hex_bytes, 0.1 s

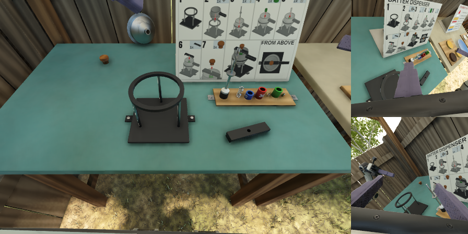R 312 114 265, -84 -2 54, 38 68 62, 128. L -75 105 346, 68 64 35, 73 -59 -33, 0. Base. Camera 397, 0 79 61, 100 0 0

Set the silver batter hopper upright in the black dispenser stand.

800800800800800800000800800800800800800FFF84A8007E6
